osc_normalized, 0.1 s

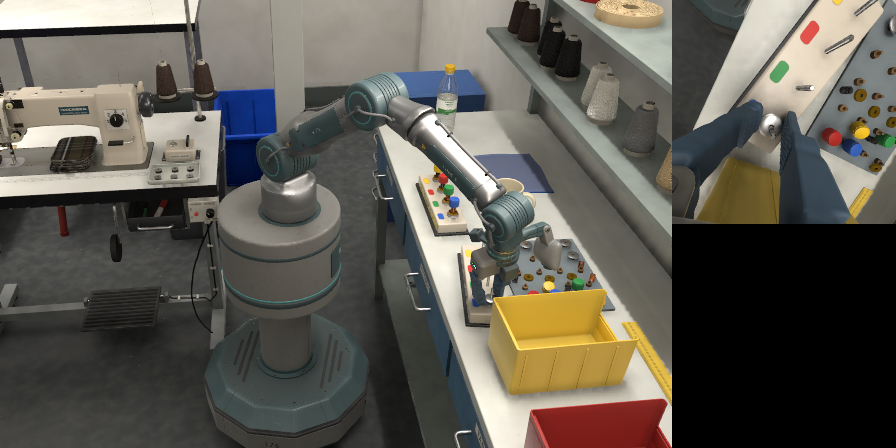R 557 -383 56, 5 25 -97, 89 42 15, 28. Camera 357 -1580 1025, -10 82 -56, 99 12 0

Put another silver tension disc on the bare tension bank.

[0.000, 0.001, -0.003, 0.000, 0.000, 0.000, 0.05]
